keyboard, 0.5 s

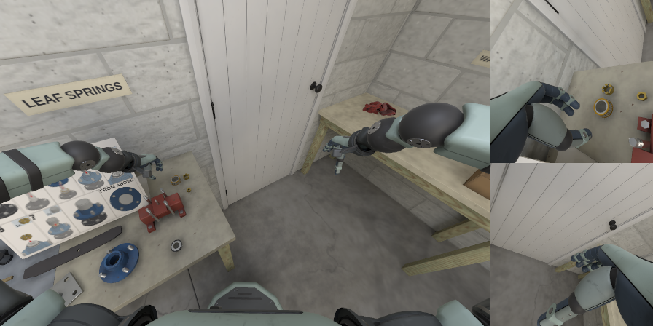R 278 384 356, 0 100 0, 1 0 100, 81, tips 13 -10 103, 18 89 104, 3 90 105, -11 90 102. L -346 502 394, 0 100 -1, -10 -1 -99, 31, tips 12 -18 104, 20 -61 105, 5 -61 105, -9 -34 56. Base. Camera 645, 0 75 67, 100 0 0

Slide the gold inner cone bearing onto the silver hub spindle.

L> d10 f52 w49 q5 z30 thumb 0 13 0 index 0 -12 0 middle 0 -12 0
